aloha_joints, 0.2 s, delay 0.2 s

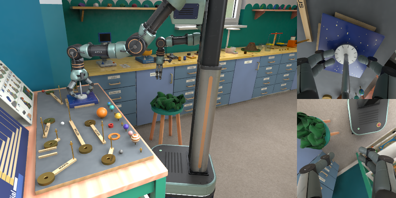R joints -46 4 130 1 -84 -80, 175 -255 46, 0 -3 -100, 13 99 -3, 59, tips 0 -39 146, 12 38 146, -12 38 146. L joints 32 -5 55 -5 -87 50, 579 187 53, 0 0 -100, -69 -72 0, 53, tips 0 35 135, 12 -35 135, -12 -35 135. Torso joints 798. Base. Camera 117 1198 477, 9 -92 -39, -100 -10 1
[0.562, -0.096, 0.957, -0.081, -1.524, 0.865, 0.42, 0.000, 0.035, 0.135, 0.012, -0.035, 0.135, -0.012, -0.035, 0.135, -0.797, 0.063, 2.269, 0.009, -1.469, -1.400, 0.47, 0.000, -0.039, 0.146, 0.012, 0.038, 0.146, -0.012, 0.038, 0.146, 0.798, 0.000, 0.000, 0.000]

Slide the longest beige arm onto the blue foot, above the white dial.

[0.517, -0.068, 1.115, -0.059, -1.633, 0.822, 0.44, 0.000, 0.037, 0.135, 0.012, -0.035, 0.135, -0.012, -0.036, 0.135, -0.798, 0.061, 2.269, 0.007, -1.469, -1.401, 0.47, 0.000, -0.039, 0.146, 0.012, 0.038, 0.146, -0.012, 0.038, 0.146, 0.798, 0.000, 0.000, 0.000]
